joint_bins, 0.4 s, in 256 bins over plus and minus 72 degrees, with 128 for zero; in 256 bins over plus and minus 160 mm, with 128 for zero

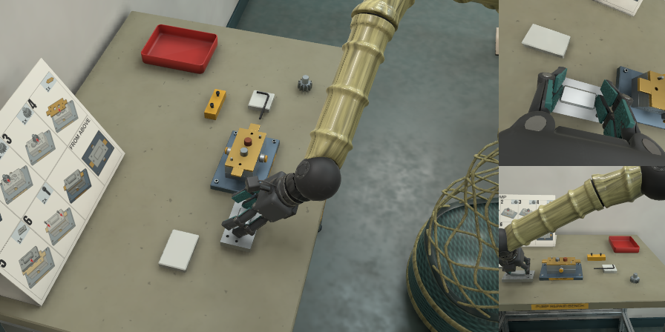R joints 120 -15 49 72 92 64 105, 884 251 50, 62 -23 -75, -35 -94 0, 62. Torso joints 505. Camera 931 1039 1132, -6 -65 -76, -100 8 0

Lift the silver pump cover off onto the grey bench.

127 128 128 128 127 128 128 172 128
